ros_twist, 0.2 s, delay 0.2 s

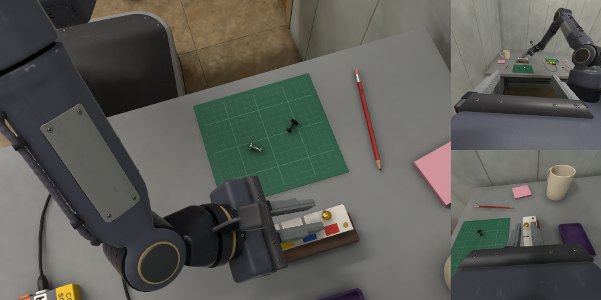R 406 -662 88, 84 8 -53, 9 -100 0, 20. L 370 48 253, 2 -100 -7, -100 -2 0, 110. Camera 312 -756 652, 1 34 -94, 98 -19 -6

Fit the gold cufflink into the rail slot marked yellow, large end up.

right_twist: {linear: {x: 0.028, y: 0.005, z: -0.030}, angular: {x: 0.00, y: 0.00, z: 0.00}}
right_gripper: {position: 0.020}
left_twist: {linear: {x: 0.000, y: 0.000, z: 0.000}, angular: {x: 0.00, y: 0.00, z: 0.00}}
left_gripper: {position: 0.110}
